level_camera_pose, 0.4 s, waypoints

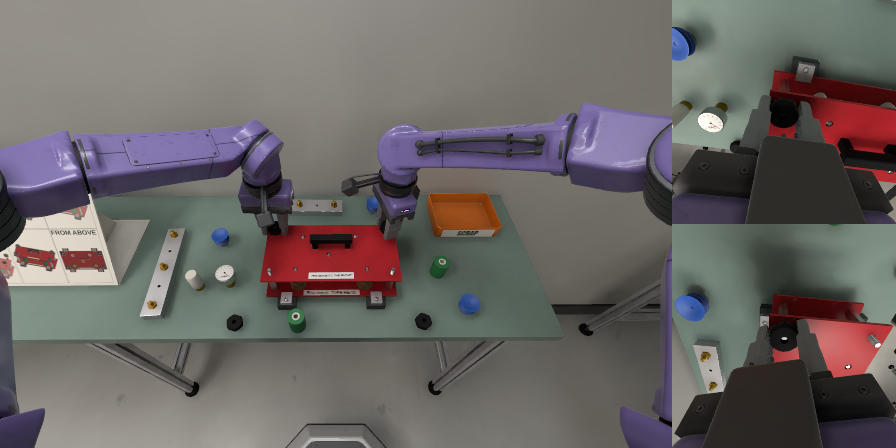R 111 529 411, 0 100 0, 29 0 -96, 30. L -132 529 410, 0 100 0, 100 0 -1, 31. Base. Head 0 52. Camera 638, 0 78 62, 100 0 0
R528632353500600500529500404030 L467632353500600500600500499031 B500500500 E500500

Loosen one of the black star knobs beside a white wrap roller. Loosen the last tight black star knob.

R528632353500600500595500468020 L467632352500600500559500581021 E499500
